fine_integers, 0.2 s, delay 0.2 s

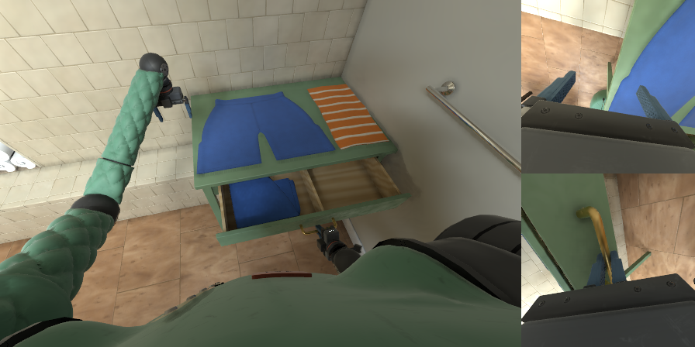R 339 -305 728, 75 0 -66, -66 -1 -75, 12. L 866 192 963, 0 0 -100, 0 -100 0, 110. Base. Camera 127 -16 1535, 55 -12 -83, -21 -98 0
33863,-30511,72831,-17275,17157,-7735,1172,86618,19174,96306,-31398,0,24,11000,0,0,0

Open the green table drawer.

32698,-30464,72820,-17246,17205,-7703,39,86616,19153,96312,-31396,0,25,11000,-1,1,4
